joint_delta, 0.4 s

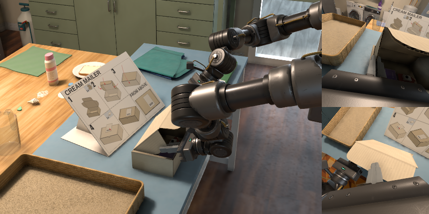R joints 57 24 -70 107 -59 -45 101, 543 -22 215, 47 44 -77, 68 -74 0, 0. L joints 69 5 -135 90 -24 -92 162, 570 98 112, 94 9 -33, 10 -100 1, 2. Torso joints 882. Base. Camera 101 1126 982, 36 -77 -53, -91 -41 -1

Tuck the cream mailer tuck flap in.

R458492483442597500392501 L500504507502497503495498 B500500500
